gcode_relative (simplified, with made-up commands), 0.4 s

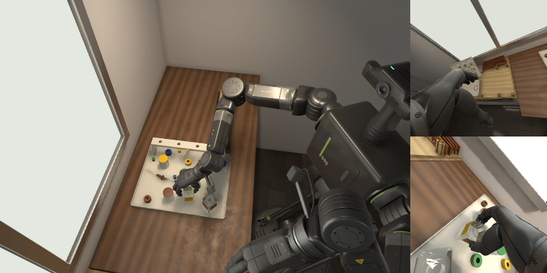R 540 -194 82, 0 0 -100, 99 -16 0, 45, tips 15 17 124, 23 76 125, 6 76 125, -10 40 59, -21 39 54. L 480 236 560, 0 0 -100, -100 0 0, 96, tips 15 12 123, 21 -106 124, 4 -106 125, -13 -107 122, -28 -104 102. Base. Camera 618 339 1154, -17 -59 -79, -96 28 0

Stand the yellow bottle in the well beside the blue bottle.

T1 G91 G1 X-0.2 Y-0.1 Z5.2 A0.0 B0.0 C0.0 S29.8
T1 M100 (thumb) 0.8 1.0 -0.1
T1 M100 (ring) 0.9 0.9 -1.5
T1 M100 (little) -0.5 1.1 -1.2
